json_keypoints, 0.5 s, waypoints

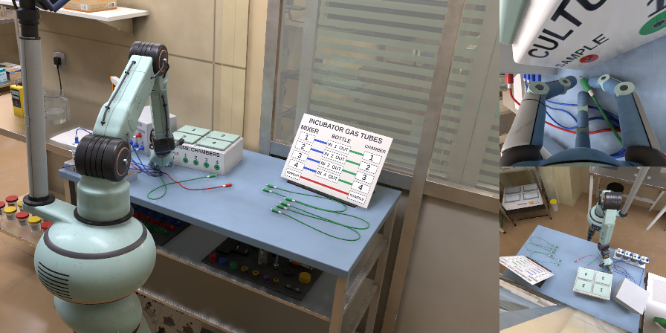R 544 247 23, 57 51 -65, -49 -43 -76, 22, tips 0 -19 147, 16 10 146, -16 9 147. Base. Camera -963 -968 897, 80 43 -42, 49 -87 5
{"arm": {"points": [476.1, 186.4, 100.5, 554.2, 256.2, 38.4, 533.8, 238.4, 6.7], "thumb": [0.0, -19.2, 146.5], "index": [16.3, 9.7, 146.4], "middle": [-16.1, 9.2, 147.1]}, "base": [0.0, 0.0, 0.000]}

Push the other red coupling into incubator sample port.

{"arm": {"points": [476.0, 186.4, 98.4, 552.4, 254.7, 33.7, 535.4, 239.8, 7.2], "thumb": [0.0, -15.2, 146.5], "index": [12.7, 7.7, 146.4], "middle": [-11.6, 6.7, 146.1]}}
